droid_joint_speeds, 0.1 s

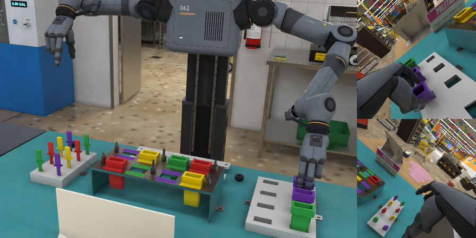R joints -33 83 35 134 70 -64 35, 463 -392 370, 0 0 -100, 100 0 0, 71, tips 17 -13 122, 29 105 124, 6 44 75, -13 40 67. L joints 10 78 -46 103 37 -28 48, 529 405 98, -1 0 -100, -100 7 1, 41, tips 17 -18 124, 26 -76 124, 6 -76 124, -13 -40 67. Torso joints 840. Base. Camera 1538 260 622, -91 -22 -35, -25 97 4

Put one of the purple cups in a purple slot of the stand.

[0.00, 0.01, -0.01, 0.00, 0.00, 0.00, 0.00, 0.26, 0.000, 0.000, 0.000, 0.000, 0.000, 0.000, 0.000, 0.000, 0.000, 0.000, 0.000, 0.000, -0.01, -0.01, -0.01, -0.04, 0.01, 0.04, -0.02, 0.65, 0.000, -0.013, 0.001, -0.002, 0.011, 0.000, 0.000, 0.020, 0.000, 0.000, 0.000, 0.000, 0.000, 0.000, 0.000, 0.00]
